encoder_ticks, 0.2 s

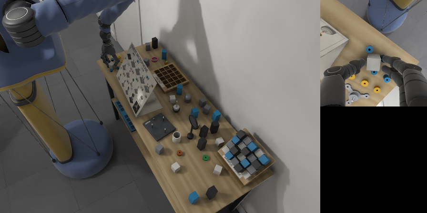R joints 95 -12 -138 111 -42 -12 80, 451 146 45, 0 0 -100, -60 80 0, 45, tips 0 -34 177, 15 33 178, -15 33 178. Torso joints 897. Base. Camera 246 -1257 1296, 24 56 -79, 92 -40 0
3126,1907,482,3315,1566,1916,2955,45,0,-34,177,15,33,178,-15,33,178,897,0,0,2048

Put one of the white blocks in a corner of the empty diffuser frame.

3127,1907,483,3317,1566,1916,2955,40,0,-29,177,15,28,178,-15,28,178,896,0,0,2048
